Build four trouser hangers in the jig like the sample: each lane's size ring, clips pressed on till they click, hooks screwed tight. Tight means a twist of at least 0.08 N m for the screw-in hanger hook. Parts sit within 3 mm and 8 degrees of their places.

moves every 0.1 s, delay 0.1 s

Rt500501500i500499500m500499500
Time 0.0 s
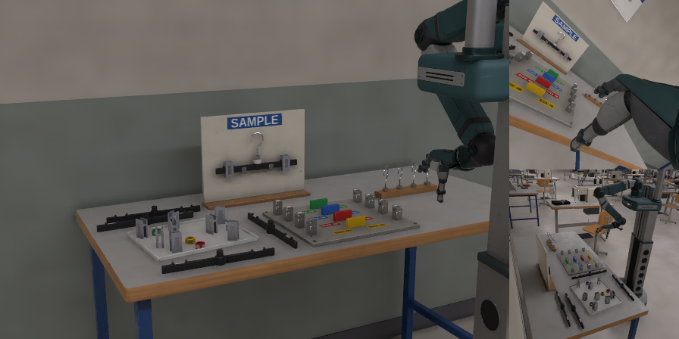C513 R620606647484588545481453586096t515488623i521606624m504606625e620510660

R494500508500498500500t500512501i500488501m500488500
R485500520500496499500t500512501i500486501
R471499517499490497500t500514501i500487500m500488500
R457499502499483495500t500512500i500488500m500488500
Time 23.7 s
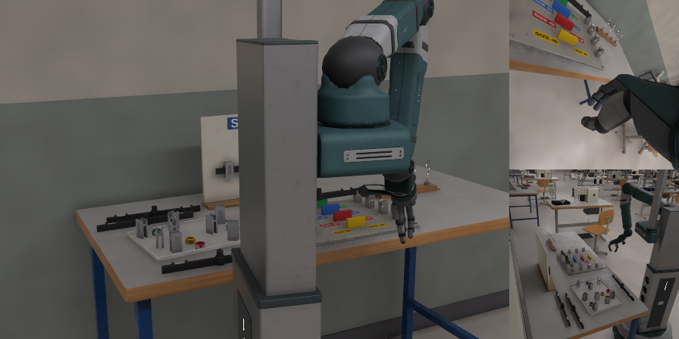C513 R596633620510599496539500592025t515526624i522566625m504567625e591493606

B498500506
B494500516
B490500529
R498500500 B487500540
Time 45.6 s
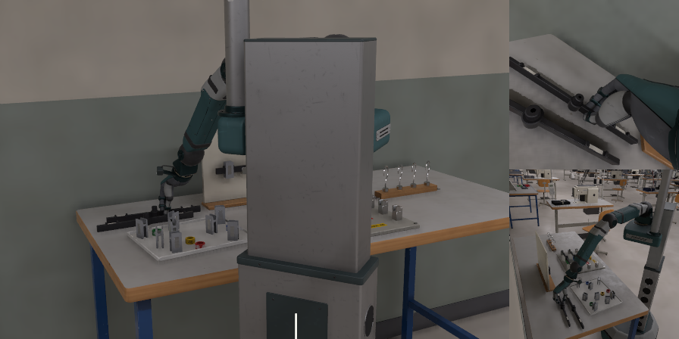C513 R430643716481598492460500592006t515536625i522557626m504556627e493529646

Rt500506498i499497499m500497498
Rt501513496i499494497m500495498
Rt502519493i499491495m500494497
Rt502520493i499490495m500493497
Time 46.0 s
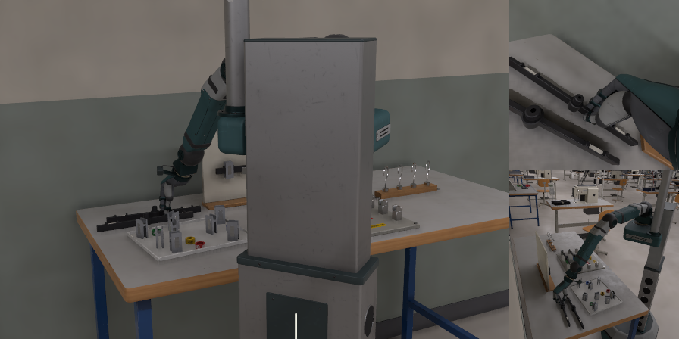C513 R430643715481598492460500592003t515536625i521555626m504555626e493529646

R500498500
R500489500i500489496
R500477499
R500464494
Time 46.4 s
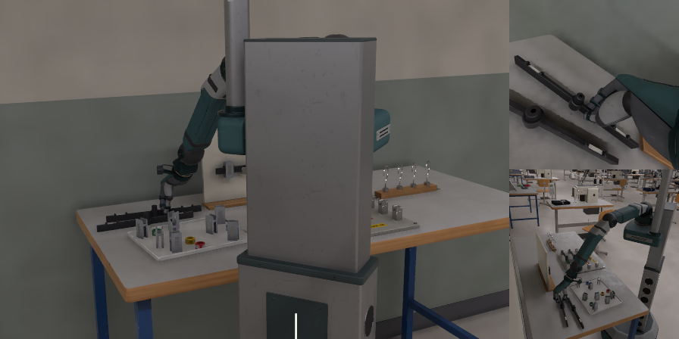C513 R430640715481598492460500592003t515538624i521556625m504555626e493524647

R500457485500498500500
R499463470500496499500
R499475456500494499500
R499488447500493499500
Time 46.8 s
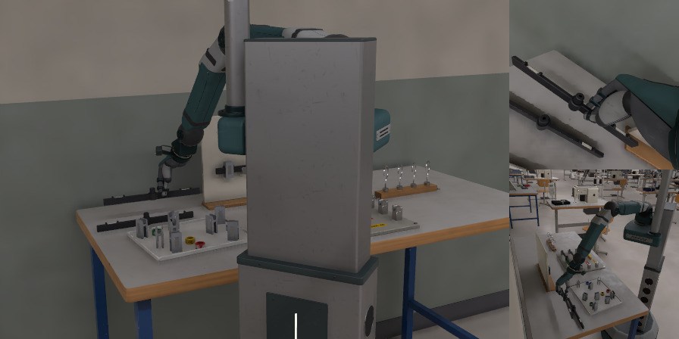C513 R430624706482598492457499590003t515538624i522556626m504555626e491503643

R498496443500492499500
R498500442500491499500
R498501441500491499500
R499500441500491499500
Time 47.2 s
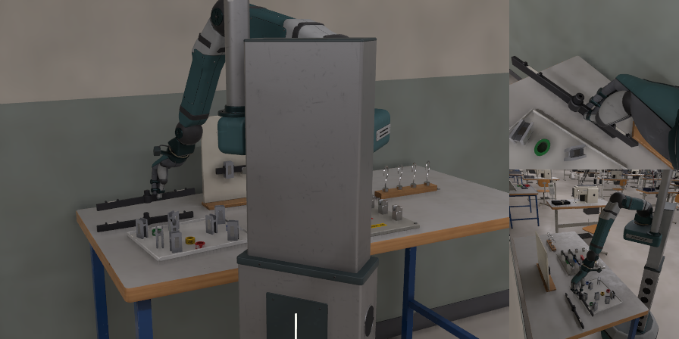C513 R430622682484598491446499584003t515538624i522556626m504555626e487493635

R501500441500491499500
R502500441500490499500
R502500442500490499500
R503501442500490499500t501517493
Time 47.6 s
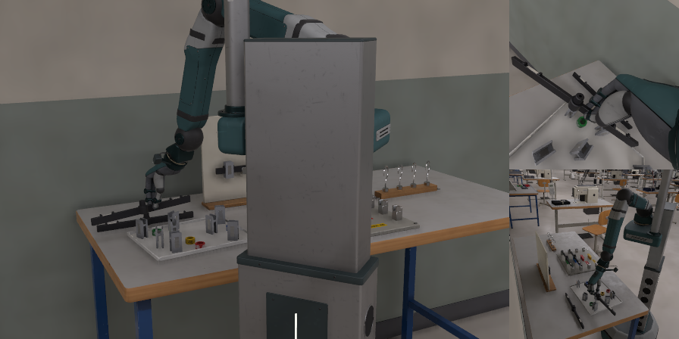C513 R431622658486599490434499576003t515538624i522556626m504555626e482488626

R504500441500489499500
R506500441500488499500
R507500441500488499500
R507500442500487499500
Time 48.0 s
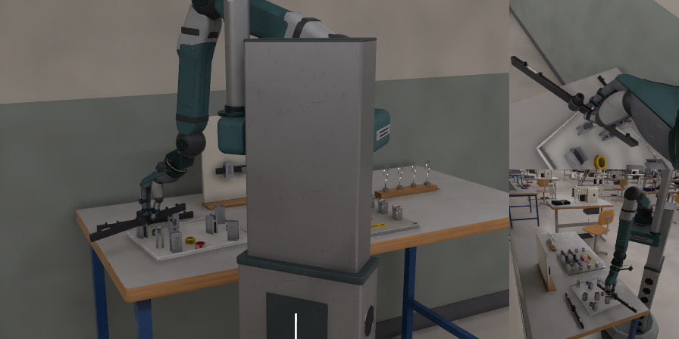C513 R433623633490599489423499563003t515538624i522555626m504555626e477484615

R508500443500487499500
R507501448500488499500
R506500456500490500500
R504500473500494500500
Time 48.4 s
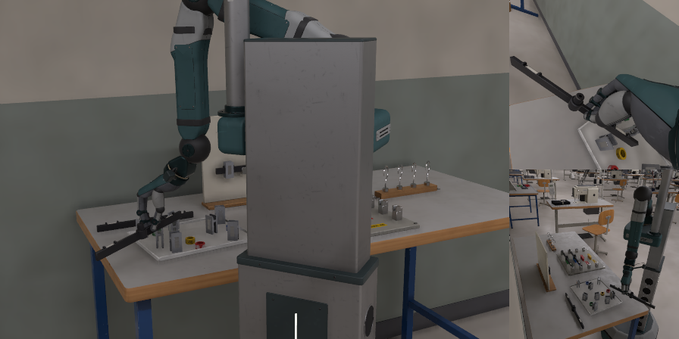C513 R436623611493599488412500548003t515538624i522555625m504555626e473483603

hold
hold
hold
hold
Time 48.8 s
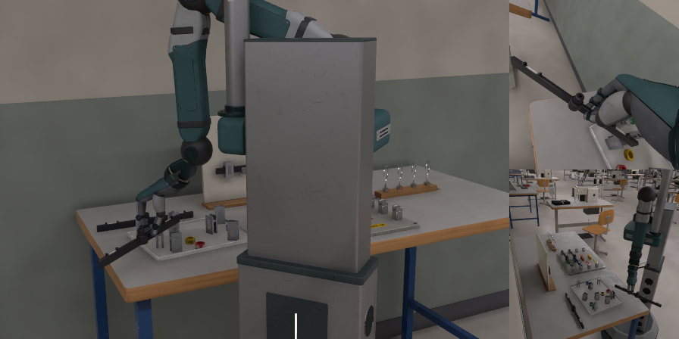C513 R437623606493599488411500545003t515538624i522555625m504555626e472483602

hold
R499499499
hold
hold
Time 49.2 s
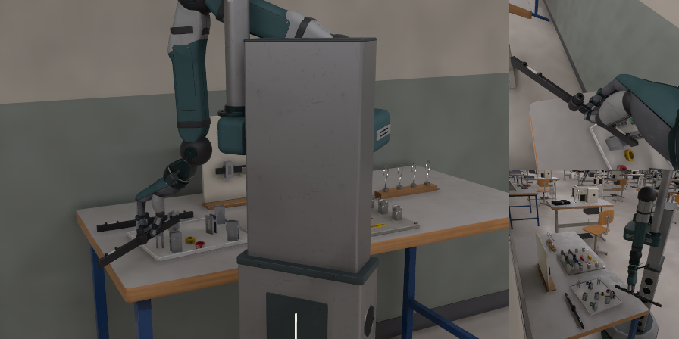C513 R437623606493599488411500545003t515538624i522555625m504555626e472483601

R500500499500500500500
Rt500517494i498488495
B500500499
B495500492
B487500480
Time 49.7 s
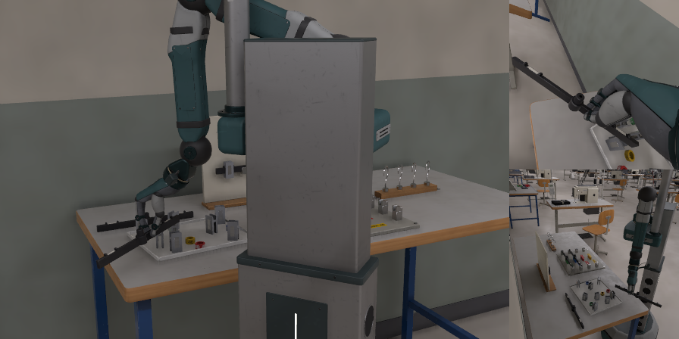C513 R437623607493599488411500547003t515537624i520555625m504555626e472483602

B478501469
R500500499 B469501461
B462501454
B458501446
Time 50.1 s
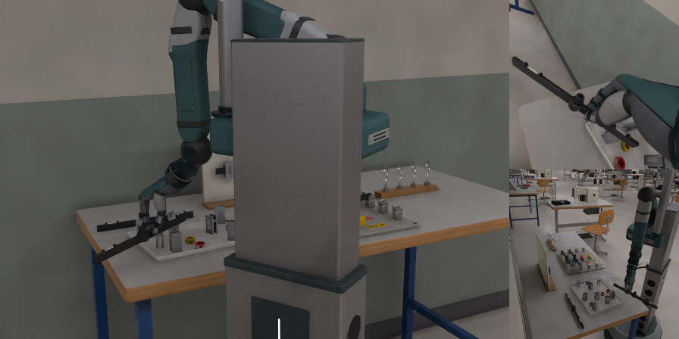C513 R437623610491599489419500559003t515537624i520555625m504555626e471483600

R500499500 B455501439
R501499501 B453501435
B454501434
B458501437
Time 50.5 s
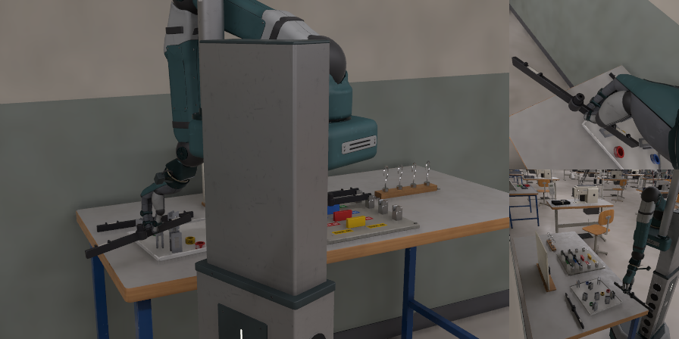C513 R437623613490599491433500574003t515537624i520555625m504555626e469483596

B463501443
B469500452
R500500500 B477500465
B486500477
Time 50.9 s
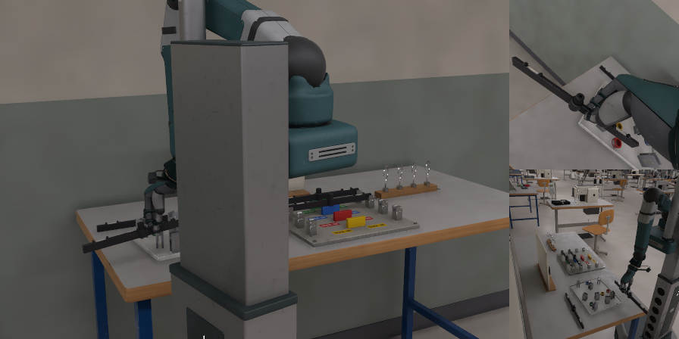C513 R438623615488599493444500583003t515537624i520555625m504555626e467483594

R500500500
B504499496
B513499495
B520499493
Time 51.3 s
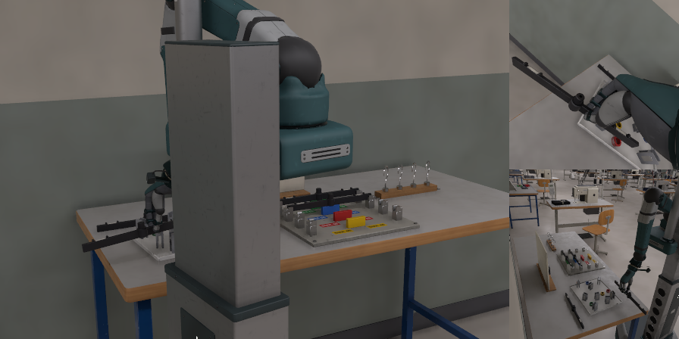C513 R440623617488599493446500584003t515537624i520555625m504555626e468483595

R501499500 B528499492
B535499491
B542499491
B547499491
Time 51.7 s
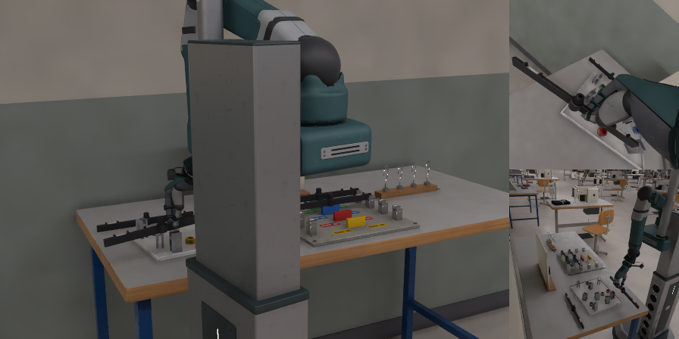C513 R454623626488599493448500585003t515537624i520555625m504555626e482483604

B553499490
B559498490
B563498490
B566499491
